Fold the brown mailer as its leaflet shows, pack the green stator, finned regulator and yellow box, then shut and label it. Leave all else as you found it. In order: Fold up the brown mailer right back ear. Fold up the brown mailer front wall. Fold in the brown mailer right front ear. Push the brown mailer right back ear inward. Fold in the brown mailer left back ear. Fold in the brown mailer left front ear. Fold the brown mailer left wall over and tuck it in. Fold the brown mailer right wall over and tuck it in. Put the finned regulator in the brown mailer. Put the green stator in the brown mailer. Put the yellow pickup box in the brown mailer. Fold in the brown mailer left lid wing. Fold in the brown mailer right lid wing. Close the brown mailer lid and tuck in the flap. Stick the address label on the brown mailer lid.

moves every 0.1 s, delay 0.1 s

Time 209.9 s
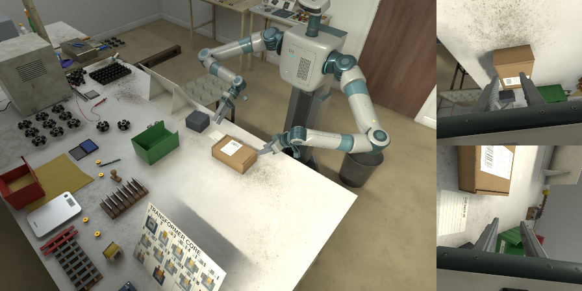C545 R494768561448558437463418455050e481725673 L555769505451577541436500423050e673720471

done
